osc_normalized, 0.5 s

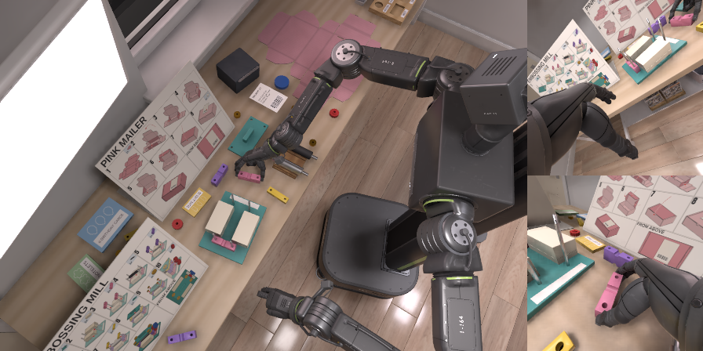R 575 39 19, 0 52 -85, 100 -1 0, 71, tips 13 0 104, 20 83 105, 5 83 105, -8 34 49, -18 33 44. L 398 415 132, 0 0 -100, -99 15 0, 81, tips 13 10 103, 20 -88 104, 6 -89 105, -9 -34 56, -18 -33 50. Base. Camera 443 502 1178, 7 -38 -92, -97 -24 2

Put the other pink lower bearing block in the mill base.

[-0.008, 0.172, 0.377, -0.001, -0.001, -0.059, -0.39, 0.000, 0.000, 0.000, 0.000, 0.000, 0.000, 0.000, 0.000, 0.000, -0.004, 0.005, -0.010, -0.002, 0.006, -0.006, 0.000, 0.000, 0.000, 0.000, 0.000, 0.000, -1.00, 0.000, 0.000, 0.000, 0.000, 0.000, 0.000, 0.000, 0.000, 0.000, 0.000, 0.000, 0.000, 0.000, 0.000, 0.000, 0.000, 0.000, 0.000]
